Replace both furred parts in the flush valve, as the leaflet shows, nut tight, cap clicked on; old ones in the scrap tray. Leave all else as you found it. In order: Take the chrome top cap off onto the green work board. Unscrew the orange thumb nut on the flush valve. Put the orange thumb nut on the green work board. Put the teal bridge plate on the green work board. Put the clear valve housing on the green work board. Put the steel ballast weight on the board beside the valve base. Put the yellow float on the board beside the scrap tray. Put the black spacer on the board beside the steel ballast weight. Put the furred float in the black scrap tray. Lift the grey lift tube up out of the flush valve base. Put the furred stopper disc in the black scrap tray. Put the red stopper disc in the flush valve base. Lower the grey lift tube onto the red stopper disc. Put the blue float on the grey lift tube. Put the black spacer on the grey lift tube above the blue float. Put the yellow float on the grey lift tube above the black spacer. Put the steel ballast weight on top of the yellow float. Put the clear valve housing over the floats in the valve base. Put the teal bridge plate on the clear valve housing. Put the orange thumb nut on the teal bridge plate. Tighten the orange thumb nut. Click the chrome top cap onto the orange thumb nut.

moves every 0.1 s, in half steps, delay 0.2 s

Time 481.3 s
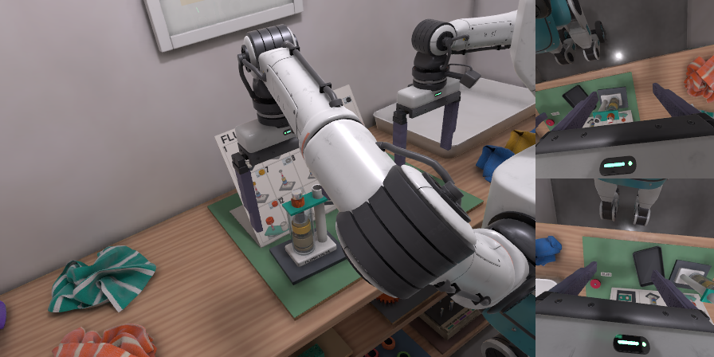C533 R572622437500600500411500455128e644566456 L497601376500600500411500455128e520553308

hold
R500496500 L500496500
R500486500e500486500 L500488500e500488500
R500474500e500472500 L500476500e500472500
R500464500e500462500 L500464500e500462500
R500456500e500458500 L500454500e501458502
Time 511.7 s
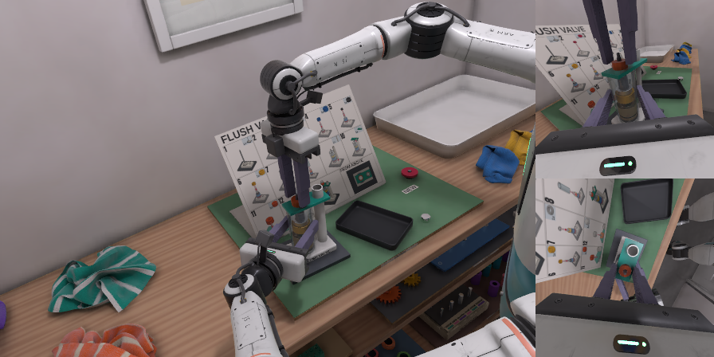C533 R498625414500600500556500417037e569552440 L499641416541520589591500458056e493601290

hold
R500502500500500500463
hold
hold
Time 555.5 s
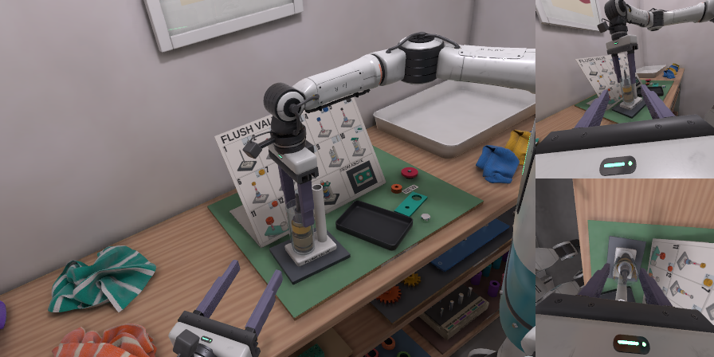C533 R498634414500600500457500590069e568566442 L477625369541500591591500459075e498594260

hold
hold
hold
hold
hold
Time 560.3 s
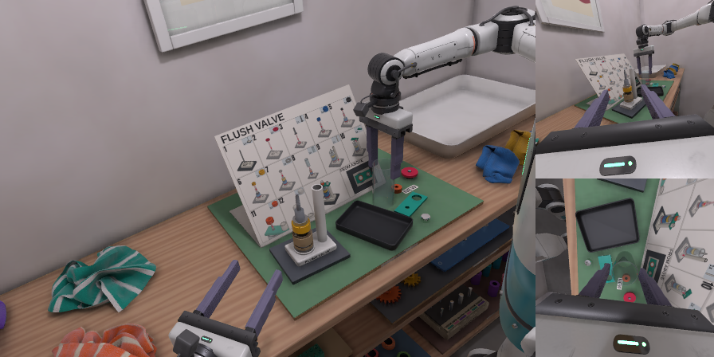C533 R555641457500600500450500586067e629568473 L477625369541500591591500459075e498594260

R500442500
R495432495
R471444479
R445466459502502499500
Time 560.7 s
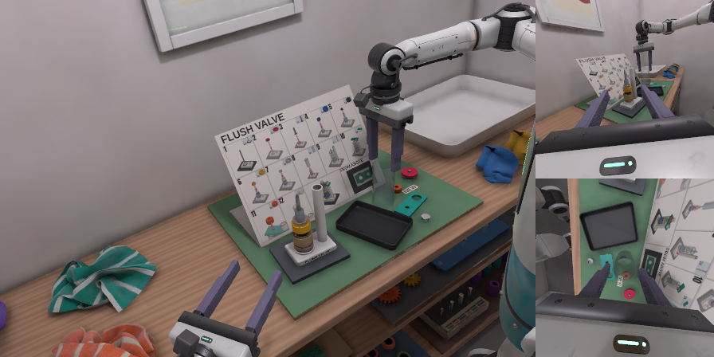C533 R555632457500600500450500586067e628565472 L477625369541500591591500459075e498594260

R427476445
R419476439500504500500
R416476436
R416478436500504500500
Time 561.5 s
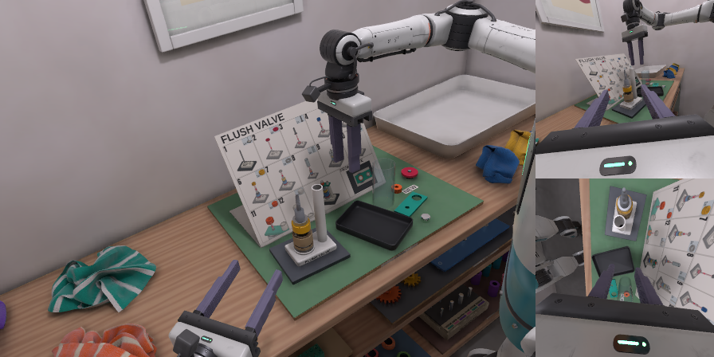C533 R524619433501600500454500589047e590557461 L477625369541500591591500459075e498594260

R416490436499504502500e424494434
R420494441499504502500e428494428
R440502456
R463508473
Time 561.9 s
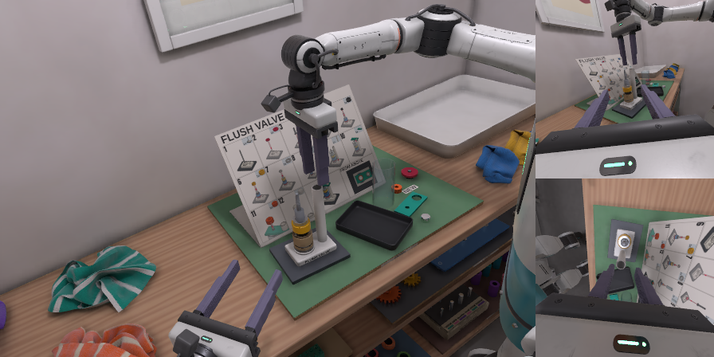C533 R505616419501600500456501590047e572556446 L477625369541500591591500459075e498594260

R483508490
hold
hold
R500500500
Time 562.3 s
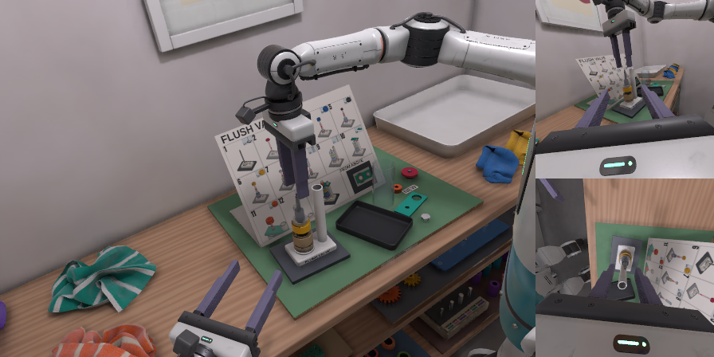C533 R498617414500600500457500590047e568557441 L477625369541500591591500459075e498594260

R500502500
R500510500
R500524500
R500546500
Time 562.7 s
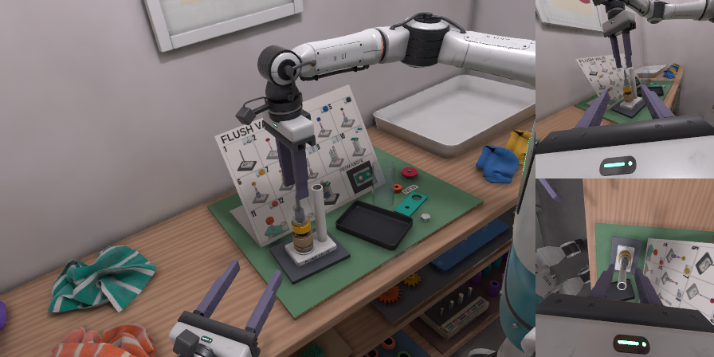C533 R498618414500600500456500590047e568557441 L477625369541500591591500459075e498594260

R500564500
R500570500
R501568502
R500550500
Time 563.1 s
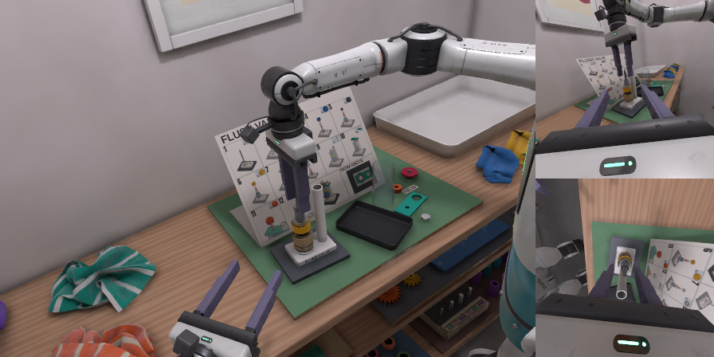C533 R498630414500600500456500590047e568563442 L477625369541500591591500459075e498594260

R500532500
R500514500
hold
hold
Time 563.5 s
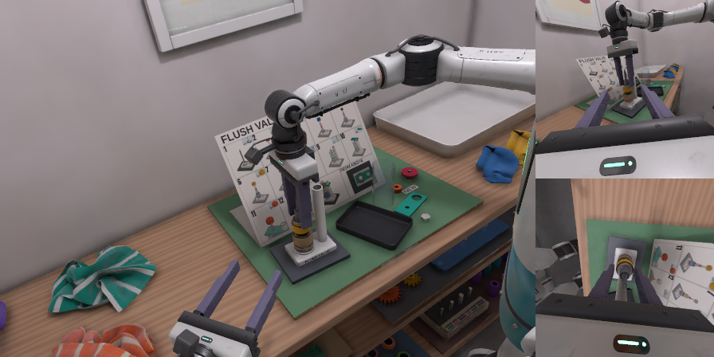C533 R498638414500600500456500590047e568567442 L477625369541500591591500459075e498594260

R500500500500500500484
hold
hold
hold
hold
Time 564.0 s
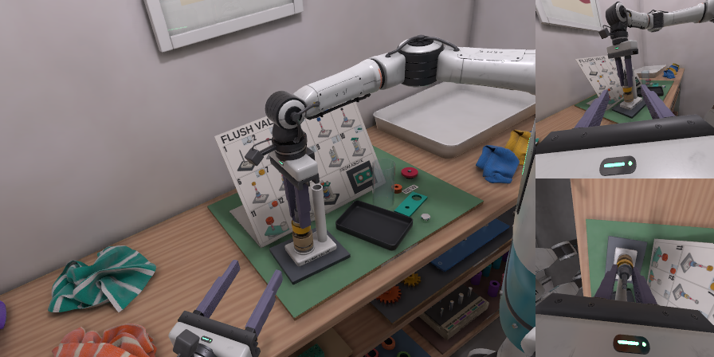C533 R498638414500600500456500590034e568567442 L477625369541500591591500459075e498594260

R500500500500500500497
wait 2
R500484500
R500462500
R500432500
R500412500
R500404500
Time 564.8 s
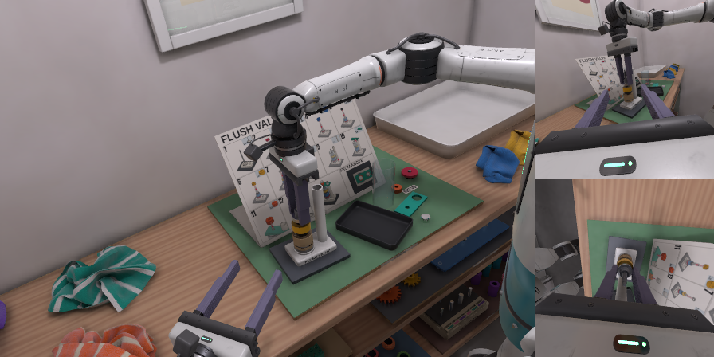C533 R498633414500600500456500590034e568563442 L477625369541500591591500459075e498594260

R501414498
R506446484500490500500
R512484468500480500500
R516512454500472500500
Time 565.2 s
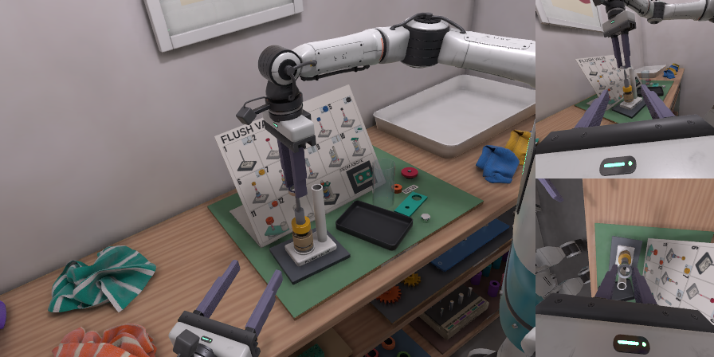C533 R498614414500600500456500590034e568555441 L477625369541500591591500459075e498594260

R517528448500466500500
R517540450499464498500
R516548454499464498500
R514554461500464500500
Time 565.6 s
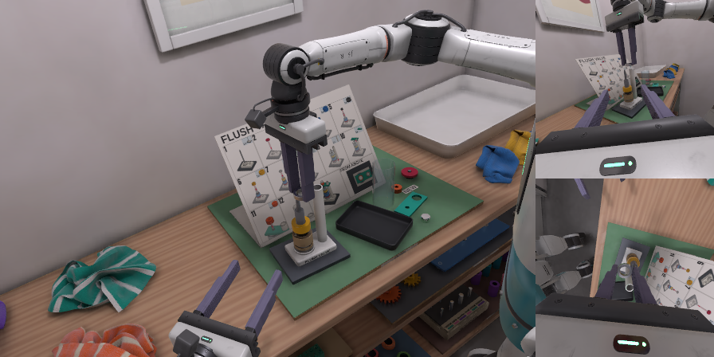C533 R502617403500600500437500577034e567557440 L477625369541500591591500459075e498594260

R512556468500464500500
R509560473500464500500
R508562477500464500500
R507564479498464501500
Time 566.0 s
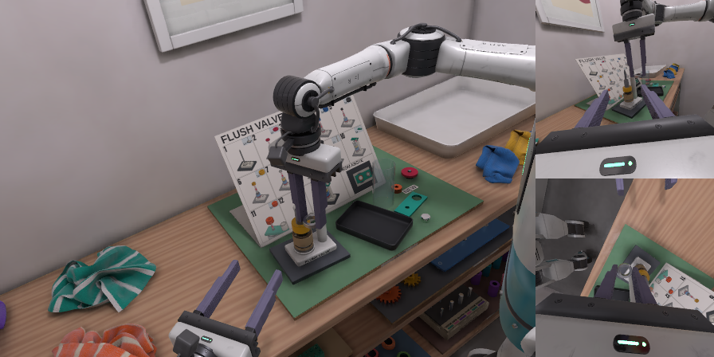C533 R505629395500600500418500557034e566563439 L477625369541500591591500459075e498594260

R506564484498464501500
R505564488500464500500
R504566491500464500500
R500566494500464500500
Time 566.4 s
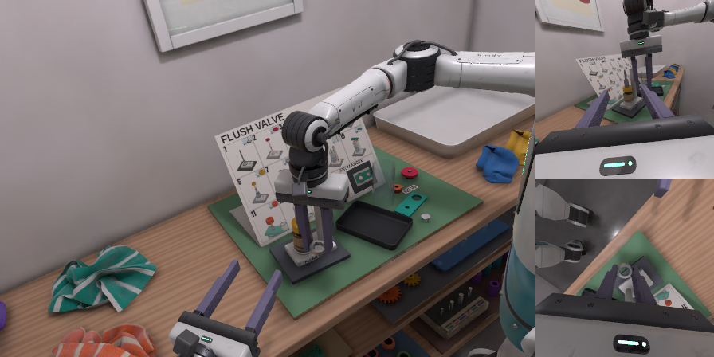C533 R506643391500600500405500532034e565571438 L477625369541500591591500459075e498594260

R501566498500466500500
R501562498500472500500
R502556499501480502500
R500540500
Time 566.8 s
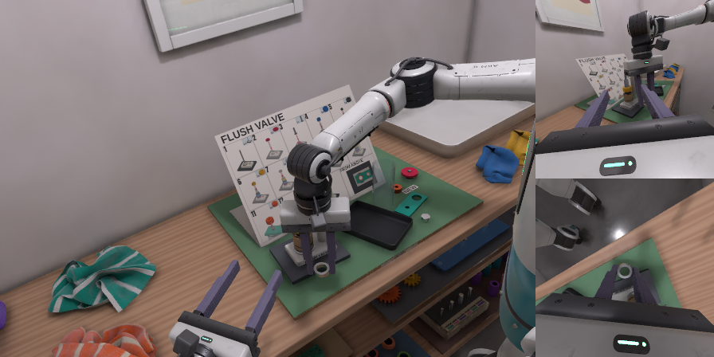C533 R507658390501600500400501506034e564578436 L477625369541500591591500459075e498594260

R500526500500498500500
R500512500
hold
hold
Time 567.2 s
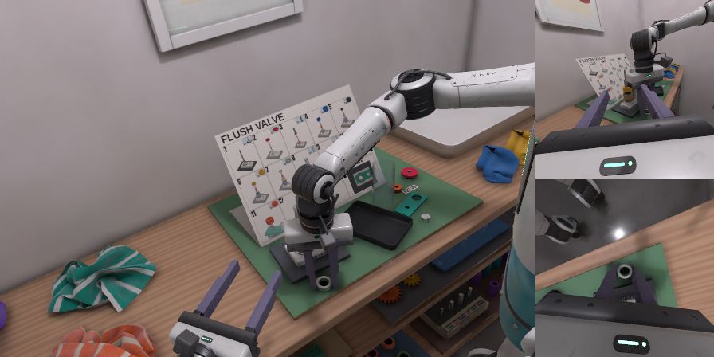C533 R507666390500600500400500499034e564582435 L477625369541500591591500459075e498594260

R500500500500500500510
hold
hold
hold
hold
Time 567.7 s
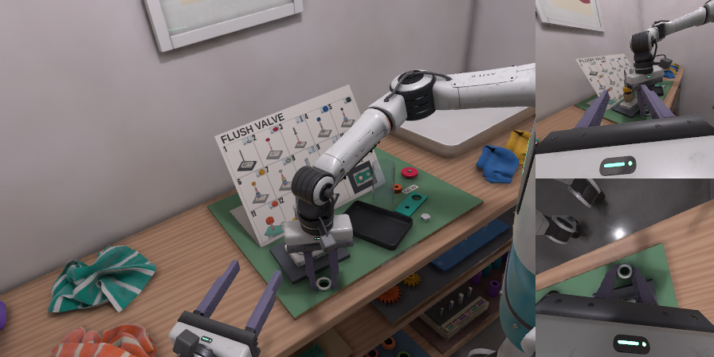C533 R507666390500600500400500499044e564582435 L477625369541500591591500459075e498594260

hold
R500482500
R500464500500502500512
R498446501500512500500
R499434502500524500500
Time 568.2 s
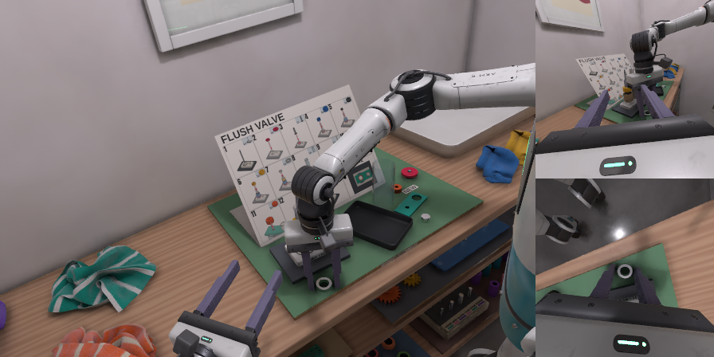C533 R507663390500600500400500500044e564580436 L477625369541500591591500459075e498594260

R499428504500532500500
R500428506500536500500
R498430507500536500500
R496430509500536500500
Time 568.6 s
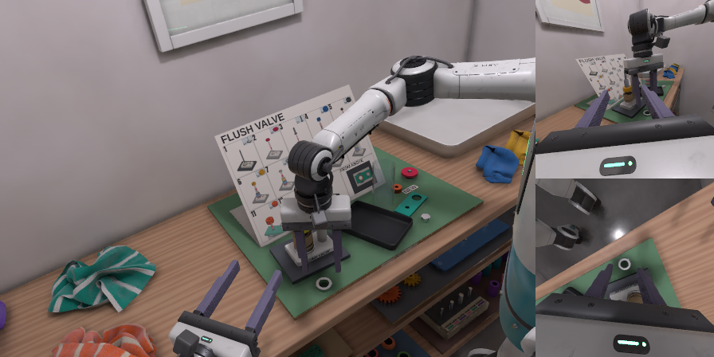C533 R506649390500600500402500519056e565572438 L477625369541500591591500459075e498594260

R494430514499536498500
R493432519499536498500
R492434523500536500500
R491434527500536500500
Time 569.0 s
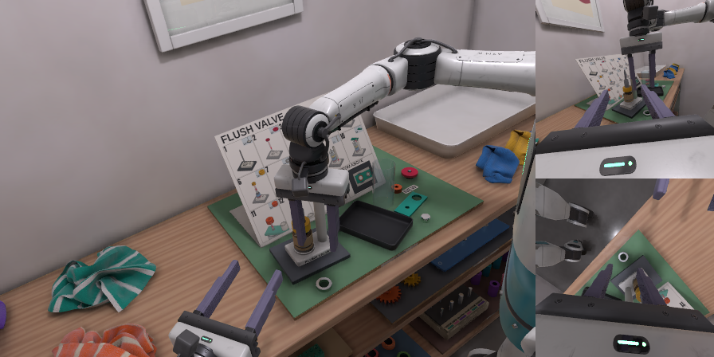C533 R505633393500600500411500545056e566564439 L477625369541500591591500459075e498594260

R490438532500536500500
R485442537500536500500
R484450546500536500500
R481462553502536499500
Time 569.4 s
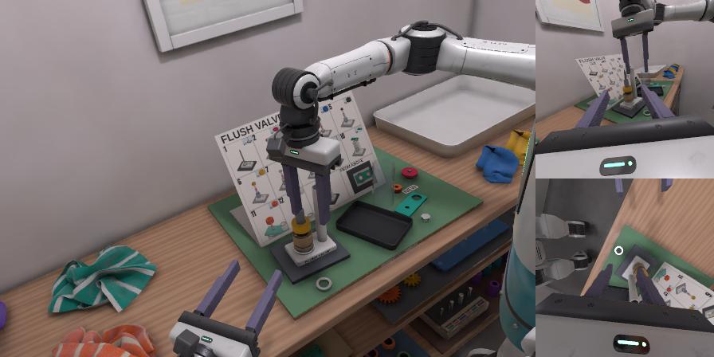C533 R503619399500600500426500568056e567557440 L477625369541500591591500459075e498594260

R480486555502534499500
R481510551500532500500
R489524534500526500500
R496524516500516500500
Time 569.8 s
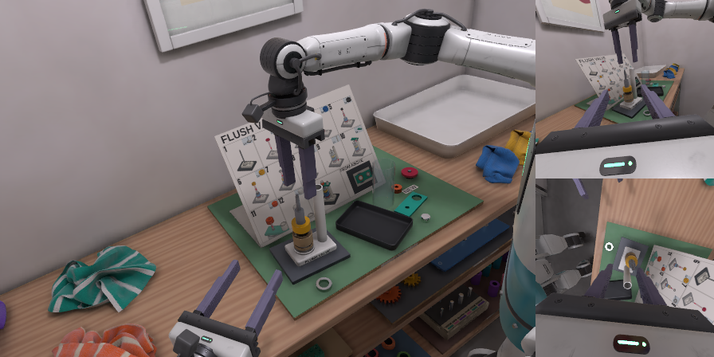C533 R499613411500600500447500585056e568556440 L477625369541500591591500459075e498594260

R499514502
R498504501502502499500
R500500500
hold
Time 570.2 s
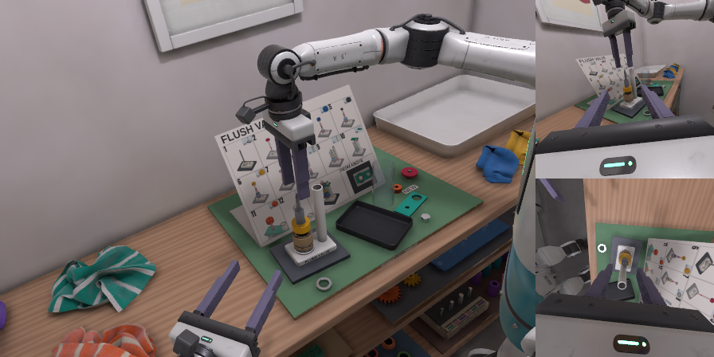C533 R498617414500600499456501590056e568557441 L477625369541500591591500459075e498594260

R500502500
R500514500
R500530500
R500554500
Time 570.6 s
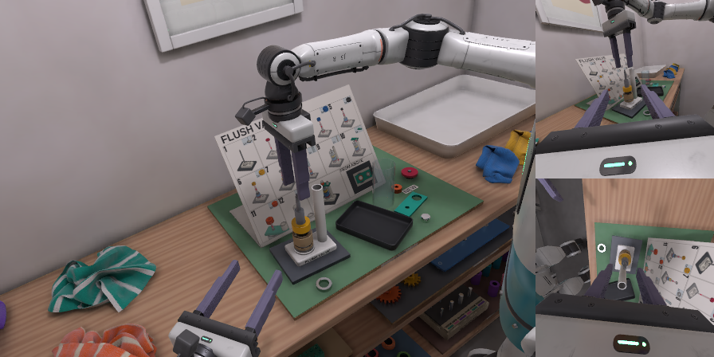C533 R498618414500600500457500590056e568558441 L477625369541500591591500459075e498594260

R500574500
R500584500
R500580500
R500562500
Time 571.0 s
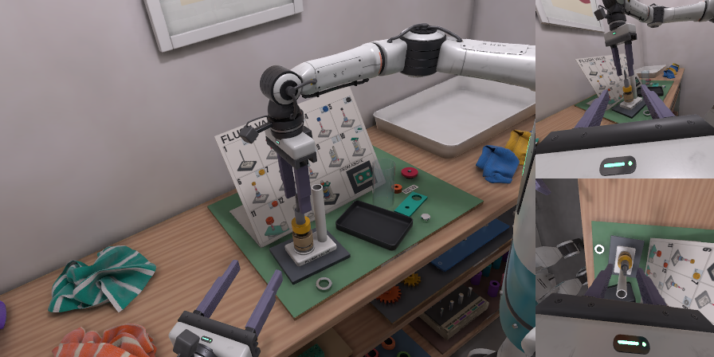C533 R498631414501600500457500590056e568565442 L477625369541500591591500459075e498594260

R500538500
R498516501
hold
R500500500
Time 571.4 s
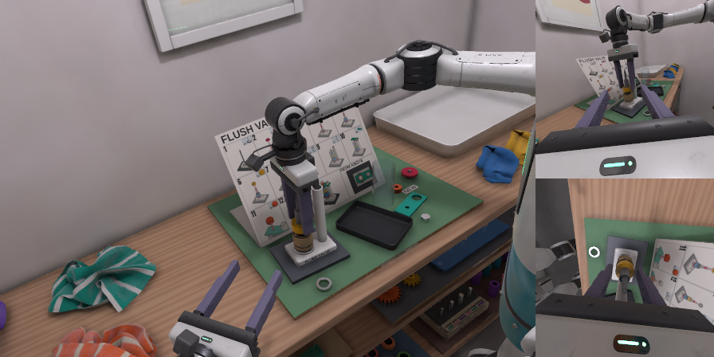C533 R498642414501600500457500590056e567570442 L477625369541500591591500459075e498594260

R502500499500500500484
hold
hold
hold
hold
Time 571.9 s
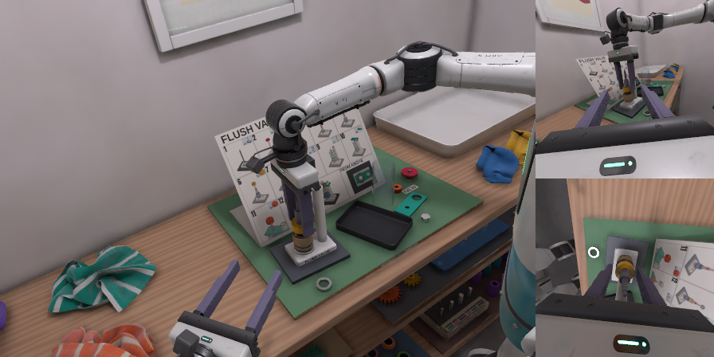C533 R498643414501600500457500590054e568570442 L477625369541500591591500459075e498594260

hold
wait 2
R500482500
R500460500
R498428501
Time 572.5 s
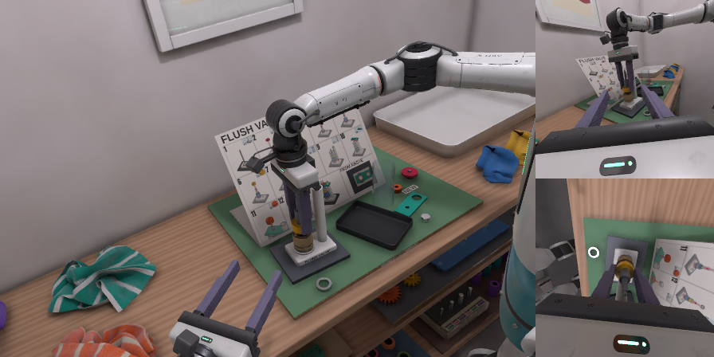C533 R498640414501600500457500590042e568569442 L477625369541500591591500459075e498594260

R498404501
R499394498
R503400497500500500500
R516426491e511456501
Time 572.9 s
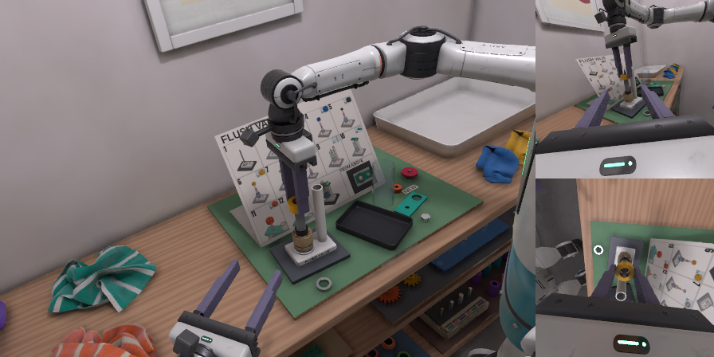C533 R498622414500600500457500590042e568560441 L477625369541500591591500459075e498594260

R532460481
R559496471500498500500
R582524467500496500500
R591548471
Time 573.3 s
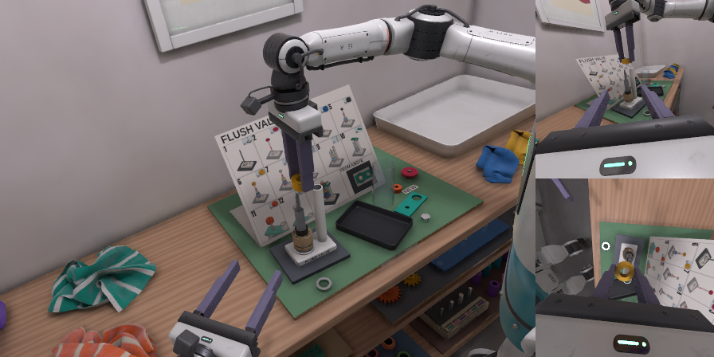C533 R505612410500600500456499590042e572554444 L477625369541500591591500459075e498594260

R587566478499496498500
R579578485
R572586491498496499500
R562592498498496499500
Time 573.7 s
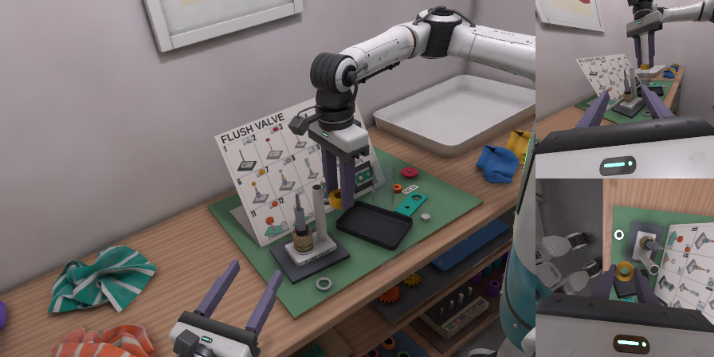C533 R524625405499600501454499589042e581559454 L477625369541500591591500459075e498594260

R551598503
R532602512499496498500
R514602519e513542509
R498592521500498500500e504538501
